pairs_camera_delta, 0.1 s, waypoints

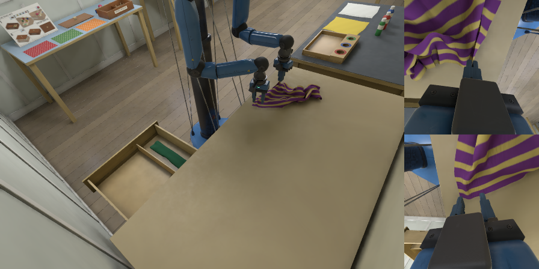R 314 -192 1276, 13 66 74, 90 24 -37, 38. L 468 -333 1359, 13 66 74, -66 -50 56, 2. Base. Camera 1698, -13 -66 -74

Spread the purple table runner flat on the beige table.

R: position x=+2 y=+17 z=+20 rotation rx=+0.5 ry=+2.6 rz=+3.0 grip=+6 | L: position x=+0 y=+0 z=+0 rotation rx=+0.0 ry=-0.1 rz=+0.1 grip=-2 | base forward=+0 left=+0 turn_left=+0.0
